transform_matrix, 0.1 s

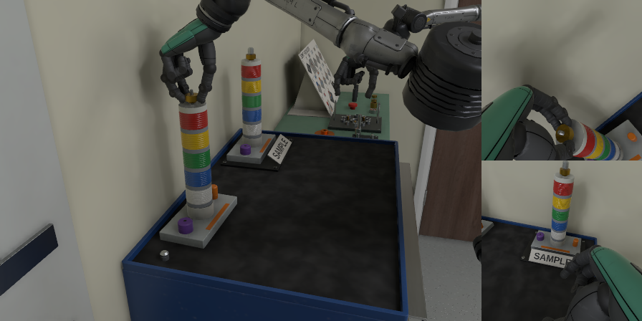R 426 -252 171, 7 49 -87, 99 -14 0, 39, tips 15 9 125, 15 84 126, 6 44 74, -10 40 66, -21 39 59. L 686 147 260, 0 1 -100, -99 14 0, 17, tips 15 -31 124, 24 -62 125, 7 -64 125, -10 -41 57, -22 -41 52. Base. Camera 399 823 461, 26 -87 -41, -96 -28 -3
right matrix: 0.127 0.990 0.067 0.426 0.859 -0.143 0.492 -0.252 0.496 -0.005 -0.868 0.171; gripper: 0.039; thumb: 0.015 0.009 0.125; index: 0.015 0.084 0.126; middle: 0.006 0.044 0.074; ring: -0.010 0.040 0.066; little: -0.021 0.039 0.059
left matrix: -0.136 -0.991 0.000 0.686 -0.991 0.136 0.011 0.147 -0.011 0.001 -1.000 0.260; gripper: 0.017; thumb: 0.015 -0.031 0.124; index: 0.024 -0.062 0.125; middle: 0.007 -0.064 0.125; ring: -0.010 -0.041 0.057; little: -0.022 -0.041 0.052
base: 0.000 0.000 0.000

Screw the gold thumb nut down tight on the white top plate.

right matrix: 0.127 0.990 0.067 0.426 0.859 -0.143 0.492 -0.252 0.496 -0.004 -0.868 0.171; middle: 0.007 0.044 0.074
left matrix: -0.388 -0.922 0.003 0.686 -0.922 0.388 0.002 0.148 -0.003 -0.002 -1.000 0.259; gripper: 0.002; thumb: 0.016 -0.046 0.119; index: 0.022 -0.054 0.123; middle: 0.006 -0.058 0.123; ring: -0.010 -0.043 0.056; little: -0.021 -0.041 0.052
